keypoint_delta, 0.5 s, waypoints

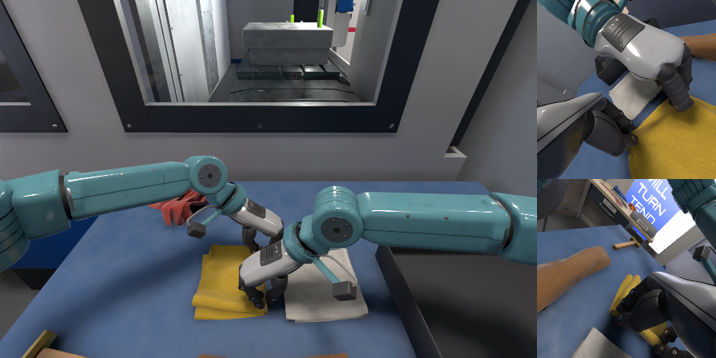R -9 444 244, 0 100 0, -100 0 0, 1, tips 15 37 125, 22 52 126, 4 54 125. L -10 444 347, 0 100 0, -100 0 -1, 0, tips 17 -37 124, 22 -51 126, 4 -51 125. Base. Head 0 36. Camera 468, 0 58 81, 100 0 0

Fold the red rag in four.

R499500500534500500470500500t500485499i498519499m500517500 L500500500467500501532500500t499514501i499481499m500481500 B500500500
